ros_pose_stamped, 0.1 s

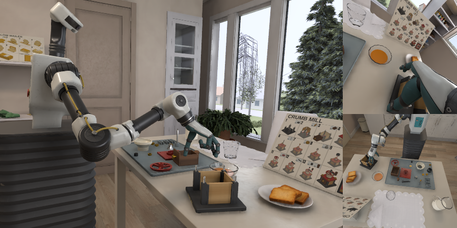R 496 -464 879, 0 0 -100, 92 -40 0, 96, tips 15 -12 123, 23 105 124, 6 106 125, -10 40 66, -21 39 60. Base. Camera -40 -1203 1143, 47 87 -12, 88 -47 3
pose: {position: {x: 0.4956, y: -0.4643, z: 0.8791}, orientation: {x: -0.837, y: -0.548, z: -0.003, w: 0.000}}
gripper: {position: 0.0960}
thumb: {thumb_x: 0.0154, thumb_y: -0.0121, thumb_z: 0.1227}
index: {index_x: 0.0234, index_y: 0.1055, index_z: 0.1244}
middle: {middle_x: 0.0062, middle_y: 0.1060, middle_z: 0.1251}
ring: {ring_x: -0.0100, ring_y: 0.0400, ring_z: 0.0662}
little: {little_x: -0.0210, little_y: 0.0388, little_z: 0.0602}
base: {forward: 0.0000, left: 0.0000, turn_left: 0.000}

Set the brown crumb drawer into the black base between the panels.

pose: {position: {x: 0.5011, y: -0.4417, z: 0.8781}, orientation: {x: -0.788, y: -0.615, z: -0.003, w: 0.001}}
thumb: {thumb_x: 0.0154, thumb_y: -0.0122, thumb_z: 0.1226}
index: {index_x: 0.0234, index_y: 0.1057, index_z: 0.1243}
middle: {middle_x: 0.0063, middle_y: 0.1062, middle_z: 0.1251}
ring: {ring_x: -0.0099, ring_y: 0.0400, ring_z: 0.0666}
little: {little_x: -0.0207, little_y: 0.0389, little_z: 0.0601}
base: {forward: -0.0002, left: 0.0001, turn_left: 0.000}
